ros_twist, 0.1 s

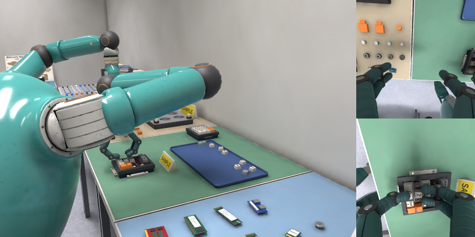R 326 -37 41, 10 -5 -99, 90 -42 12, 19, tips 0 -18 130, 12 18 131, -12 17 130. L 473 186 172, 1 0 -100, -41 -91 0, 97, tips 0 58 145, 12 -57 146, -12 -57 147. Base. Camera -238 -799 417, 71 65 -26, 67 -74 -3

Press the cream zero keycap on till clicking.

right_twist: {linear: {x: 0.013, y: -0.008, z: -0.059}, angular: {x: -0.01, y: -0.03, z: 0.00}}
right_gripper: {position: 0.019}
right_thumb: {thumb_x: 0.000, thumb_y: 0.000, thumb_z: 0.000}
right_index: {index_x: 0.000, index_y: 0.000, index_z: 0.000}
right_middle: {middle_x: 0.000, middle_y: 0.000, middle_z: 0.000}
left_twist: {linear: {x: 0.000, y: 0.000, z: 0.000}, angular: {x: 0.00, y: 0.00, z: 0.00}}
left_gripper: {position: 0.098}
left_thumb: {thumb_x: 0.000, thumb_y: 0.000, thumb_z: 0.000}
left_index: {index_x: 0.000, index_y: 0.000, index_z: 0.000}
left_middle: {middle_x: 0.000, middle_y: 0.000, middle_z: 0.000}
cmd_vel: {linear: {x: 0.000, y: 0.000}, angular: {z: 0.00}}
